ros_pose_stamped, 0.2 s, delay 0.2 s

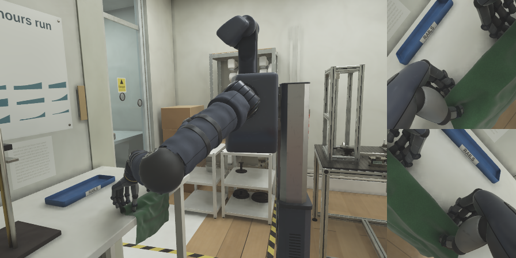R 433 40 17, 0 0 -100, 100 5 0, 24, tips 16 24 125, 21 66 126, 4 60 126, -12 58 122, -28 62 109. L 469 191 17, 1 0 -100, -87 49 -1, 24, tips 15 -23 125, 21 -64 127, 4 -60 126, -13 -59 122, -28 -60 109. Base. Camera 1 976 421, 26 -95 -14, -97 -26 -4
right_pose: {position: {x: 0.4334, y: 0.0399, z: 0.0174}, orientation: {x: -0.689, y: -0.725, z: -0.002, w: 0.001}}
right_gripper: {position: 0.0241}
right_thumb: {thumb_x: 0.0160, thumb_y: 0.0235, thumb_z: 0.1250}
right_index: {index_x: 0.0214, index_y: 0.0656, index_z: 0.1258}
right_middle: {middle_x: 0.0035, middle_y: 0.0597, middle_z: 0.1261}
right_ring: {ring_x: -0.0124, ring_y: 0.0577, ring_z: 0.1220}
right_little: {little_x: -0.0277, little_y: 0.0616, little_z: 0.1092}
left_pose: {position: {x: 0.4691, y: 0.1906, z: 0.0171}, orientation: {x: -0.507, y: 0.862, z: -0.003, w: 0.002}}
left_gripper: {position: 0.0238}
left_thumb: {thumb_x: 0.0155, thumb_y: -0.0235, thumb_z: 0.1253}
left_index: {index_x: 0.0210, index_y: -0.0642, index_z: 0.1268}
left_middle: {middle_x: 0.0042, middle_y: -0.0604, middle_z: 0.1257}
left_ring: {ring_x: -0.0128, ring_y: -0.0594, ring_z: 0.1218}
left_little: {little_x: -0.0280, little_y: -0.0596, little_z: 0.1089}
base: {forward: 0.0000, left: 0.0000, turn_left: 0.000}

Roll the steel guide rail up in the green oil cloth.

right_pose: {position: {x: 0.4325, y: 0.0398, z: 0.0156}, orientation: {x: -0.688, y: -0.725, z: -0.001, w: 0.001}}
right_gripper: {position: 0.0060}
right_thumb: {thumb_x: 0.0199, thumb_y: 0.0694, thumb_z: 0.1039}
right_index: {index_x: 0.0202, index_y: 0.0414, index_z: 0.1157}
right_middle: {middle_x: 0.0047, middle_y: 0.0482, middle_z: 0.1196}
right_ring: {ring_x: -0.0123, ring_y: 0.0555, ring_z: 0.1219}
right_little: {little_x: -0.0277, little_y: 0.0582, little_z: 0.1092}
left_pose: {position: {x: 0.4687, y: 0.1912, z: 0.0159}, orientation: {x: -0.507, y: 0.862, z: -0.002, w: 0.001}}
left_gripper: {position: 0.0088}
left_thumb: {thumb_x: 0.0156, thumb_y: -0.0345, thumb_z: 0.1234}
left_index: {index_x: 0.0208, index_y: -0.0564, index_z: 0.1245}
left_middle: {middle_x: 0.0040, middle_y: -0.0560, middle_z: 0.1252}
left_ring: {ring_x: -0.0129, ring_y: -0.0525, ring_z: 0.1219}
left_little: {little_x: -0.0273, little_y: -0.0544, little_z: 0.1089}
